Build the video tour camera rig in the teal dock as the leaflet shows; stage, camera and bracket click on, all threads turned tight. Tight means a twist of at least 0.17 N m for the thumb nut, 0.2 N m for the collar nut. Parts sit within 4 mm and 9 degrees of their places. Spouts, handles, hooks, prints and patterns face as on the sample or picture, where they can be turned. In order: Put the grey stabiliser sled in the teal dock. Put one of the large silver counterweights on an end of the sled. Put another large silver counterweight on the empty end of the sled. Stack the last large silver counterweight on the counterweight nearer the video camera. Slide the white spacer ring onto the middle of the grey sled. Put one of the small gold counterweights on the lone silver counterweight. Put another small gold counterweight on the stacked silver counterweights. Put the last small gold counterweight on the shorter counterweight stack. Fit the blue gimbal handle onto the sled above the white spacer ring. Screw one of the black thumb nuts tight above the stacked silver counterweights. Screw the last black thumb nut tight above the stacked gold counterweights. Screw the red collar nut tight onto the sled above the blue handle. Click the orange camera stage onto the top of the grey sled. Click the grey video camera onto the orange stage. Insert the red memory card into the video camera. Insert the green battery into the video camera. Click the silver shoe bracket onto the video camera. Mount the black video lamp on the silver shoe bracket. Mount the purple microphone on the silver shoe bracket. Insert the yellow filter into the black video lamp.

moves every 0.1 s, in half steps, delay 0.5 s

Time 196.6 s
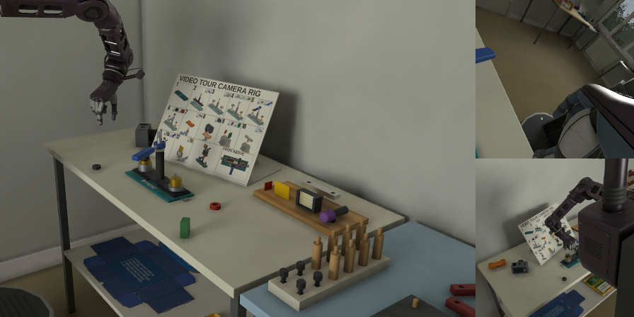C520 R398614640500600500453500412031t512509605i513568605m505537562r492534555l482533550e397526615

Rt500499500i500504500m500500501r500500501
Rm500500502r500500501l500500501
hold
B500500499
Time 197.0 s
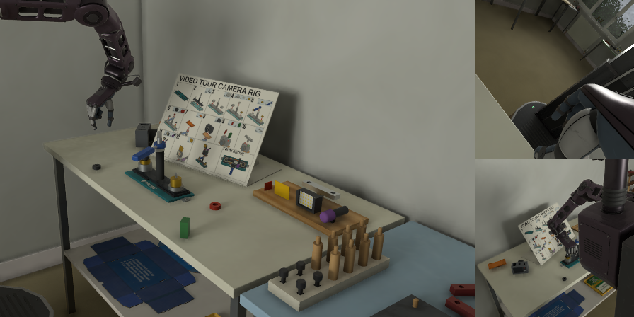C520 R394619639500600500436500423025t513513605i513564605m505537562r492534555l482533550e397529614

Rt500499500 B501502491
B504505478
B507508463
B509511452
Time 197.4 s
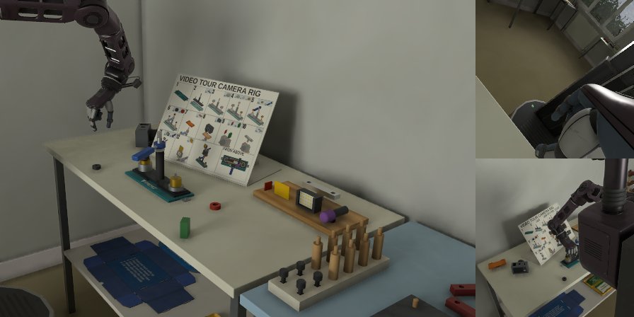C520 R394619639500600500435500424024t513514605i513565605m505537562r492534555l482533550e397530614

B511513441
B513514434
B514515428
B514516427
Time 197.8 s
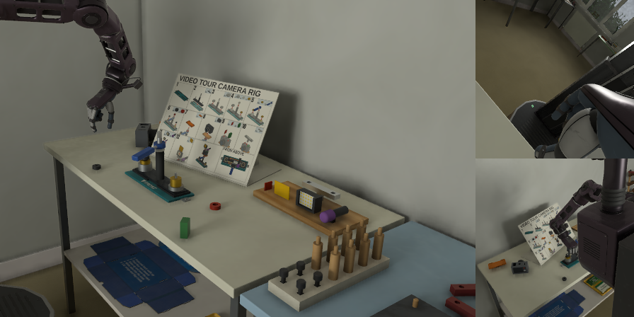C520 R396619636500600500432500427025t513513605i513566605m505537562r492534555l482533550e398530611

B514515429
B513514435
B511512442
B509510452
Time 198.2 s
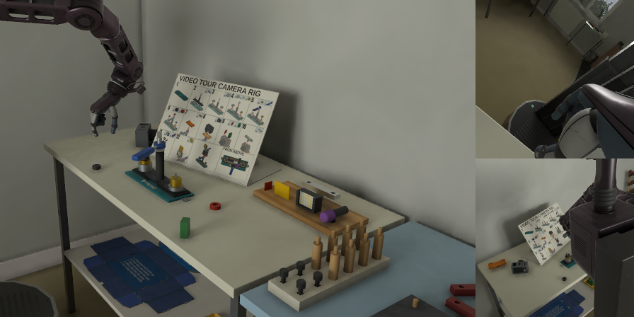C520 R400619623500600500420500440026t513513605i513566605m505537562r492534555l482533550e398530600

B506507465
B503505479
hold
hold
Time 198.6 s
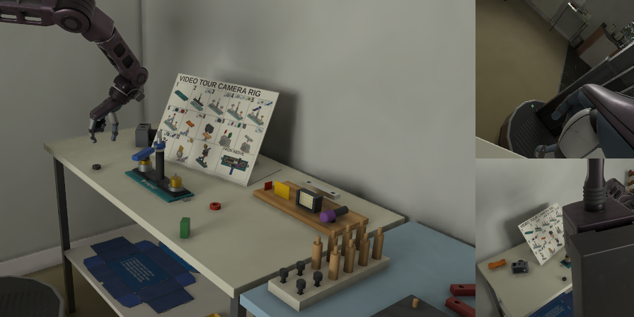C520 R403619608500600500409500458026t513513605i513566605m505537562r492534555l482533550e395530585

hold
hold
hold
R500486507503506501500
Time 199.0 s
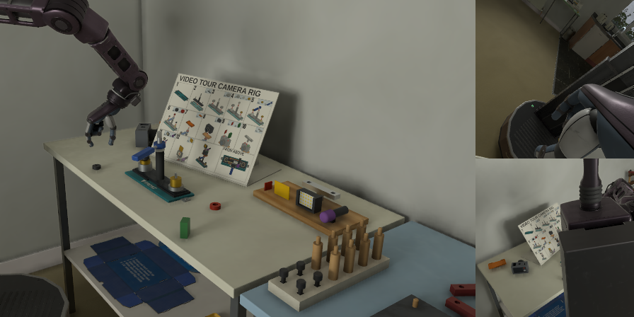C520 R403619601500600500406500467026t513513605i513566605m505537562r492534555l482533550e392530577

R503474512508514502500
R507476519515524505500
R507488524519530505500
R509500527521532504500
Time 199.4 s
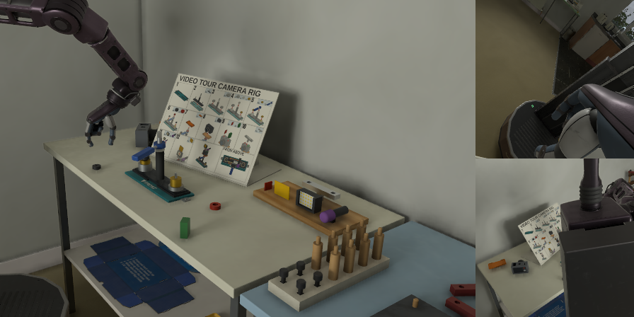C520 R403619601500600500406500467026t513513605i513566605m505537562r492534555l482533550e392530578

R508504528523532503500
R508508528522532501500
R507508526522532501500
R507508526522534498500
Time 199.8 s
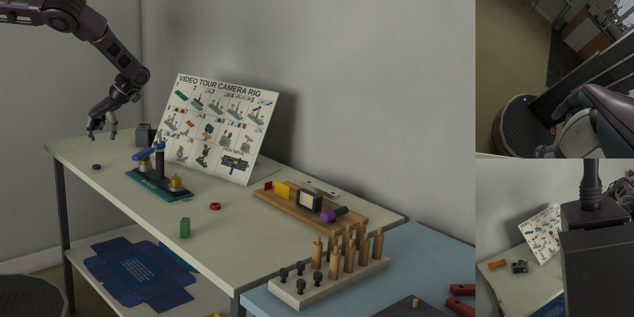C520 R404616604498600507403500478026t513513605i513566605m505537562r492534555l482533550e392529575

R508508528522534498500
R506510529523532496500
R506510529522532494500
R503508528522532494500
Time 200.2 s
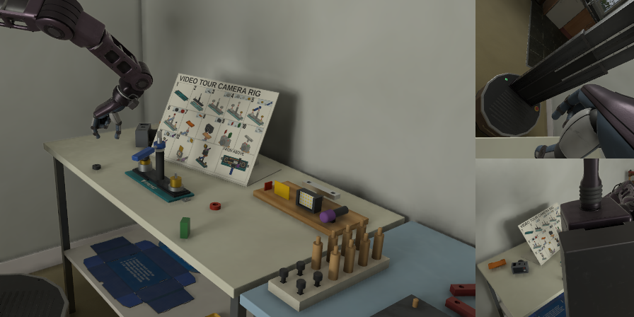C520 R406617610500598522400500499026t513513605i513566605m505537562r492534555l482533550e391532570

R505508527522532494500
R505508527521532492500
R505510527520532490500
R504508530519534489500
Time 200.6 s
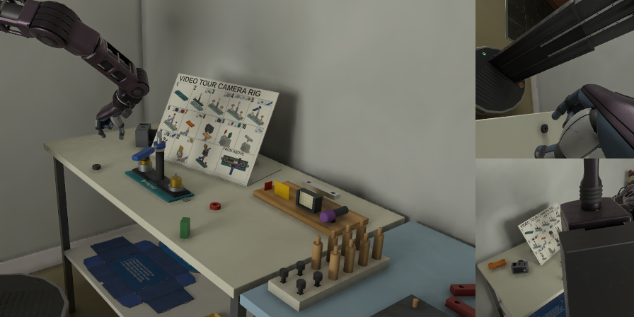C520 R408619615508593536402500522026t513513605i513566605m505537562r492534555l482533550e389536565

R502510531519534489500
R502508531519532489500
R504510530520532486500
R504510530519532484500
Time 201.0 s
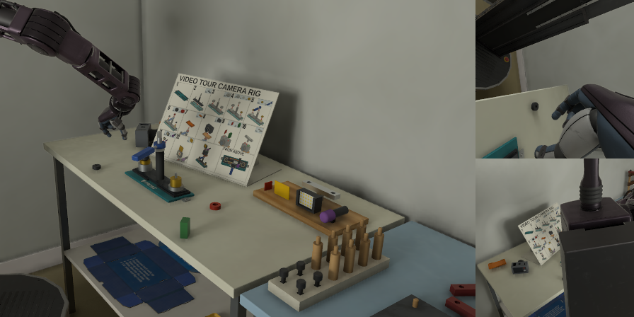C520 R410620621521587545409500542026t513513605i513566605m505537562r492534555l482533550e386540558

R502510531516532484500
R502510531516532484500
R502510531515532482500
R502512531513534483500
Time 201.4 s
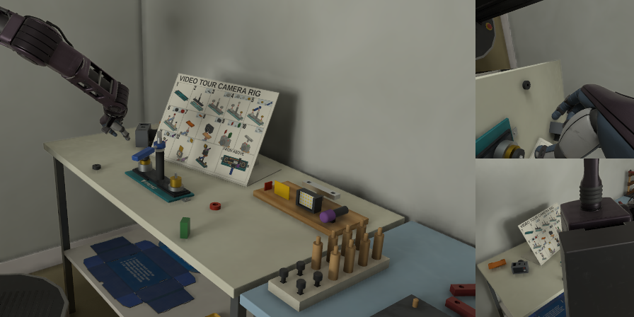C520 R412622627538578549421500562026t513513605i513566605m505537562r492534555l482533550e382545553

R502512531512534481500
R502516531511532479500
R501520529511532479500
R500522528509532480500
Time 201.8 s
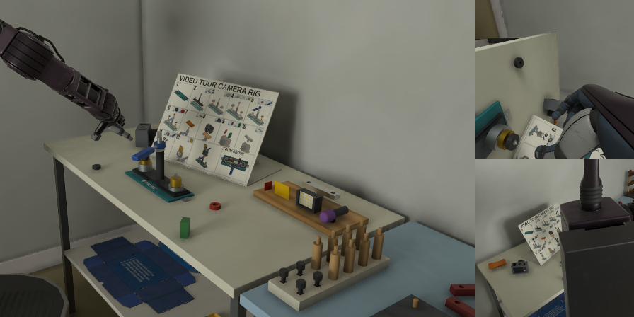C520 R414624633557568546437500578026t513513605i513566605m505537562r492534555l482533550e378553550

R501526525508532479500
R503532524507532477500
R501538521505532478500
R499542514504530479500
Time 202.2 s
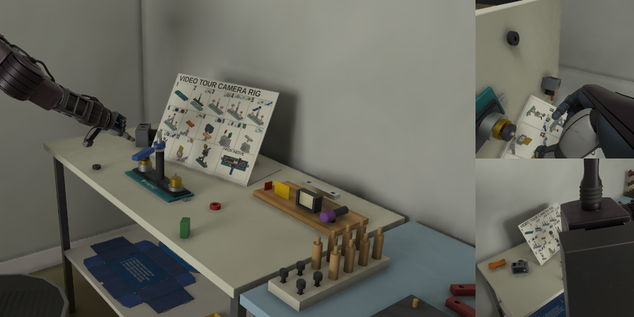C520 R415627638574556536456500590026t513513605i513566605m505537562r492534555l482533550e372564550

R497540511503526482500
R496530505501516490500
hold
hold
